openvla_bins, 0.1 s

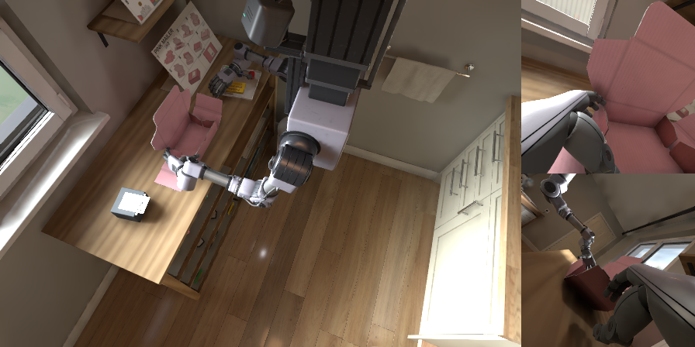R -217 -411 1598, -53 72 44, -32 30 -90, 46, tips 15 16 125, 23 77 126, 5 77 125, -14 78 122, -35 78 109. L -360 -95 1443, 21 -47 86, 97 20 -13, 96, tips 18 26 117, 28 -120 115, 5 -122 116, -17 -115 117, -42 -110 97. Base. Camera 1286, -2 -47 -88

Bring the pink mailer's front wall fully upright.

128 128 128 128 128 128 121 128 128 128 128 128 128 128 128 128 128 128 128 128 128 128 128 128 128 128 128 128 255 128 128 128 128 128 128 128 128 128 128 128 128 128 128 128 128 128 128
